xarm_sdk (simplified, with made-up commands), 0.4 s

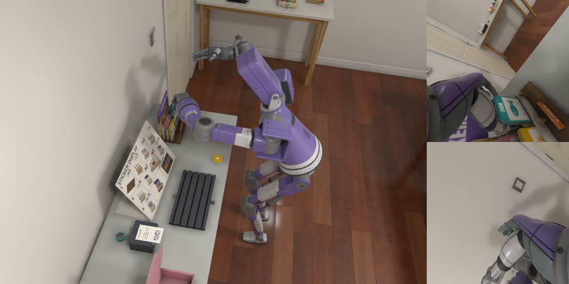R 458 -152 531, 58 81 6, 79 -54 -29, 96, tips 15 -12 123, 21 106 124, 4 106 125, -13 107 122. L 614 -154 134, 42 1 -91, -1 100 1, 44, tips 15 -7 124, 15 -87 125, 6 -45 63, -10 -43 56. Base. Camera 206 1378 1675, 7 -65 -76, -99 -16 5
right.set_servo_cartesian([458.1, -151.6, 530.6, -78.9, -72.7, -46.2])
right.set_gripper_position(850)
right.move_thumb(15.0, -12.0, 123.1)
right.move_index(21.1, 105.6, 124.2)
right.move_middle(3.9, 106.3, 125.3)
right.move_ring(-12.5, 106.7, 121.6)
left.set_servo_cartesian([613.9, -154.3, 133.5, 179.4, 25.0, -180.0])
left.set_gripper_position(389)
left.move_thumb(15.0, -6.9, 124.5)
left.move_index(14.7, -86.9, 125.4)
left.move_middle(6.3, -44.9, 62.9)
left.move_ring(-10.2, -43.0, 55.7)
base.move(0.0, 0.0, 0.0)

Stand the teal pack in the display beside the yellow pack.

right.set_servo_cartesian([458.0, -151.6, 530.6, -78.8, -72.7, -46.3])
left.set_servo_cartesian([613.7, -154.6, 128.5, 179.4, 25.1, -179.9])
left.set_gripper_position(252)
left.move_thumb(15.3, -19.7, 124.2)
left.move_index(15.4, -74.1, 125.3)
left.move_middle(6.3, -44.9, 62.8)
left.move_ring(-10.2, -42.6, 56.0)
base.move(0.0, 0.1, 0.0)
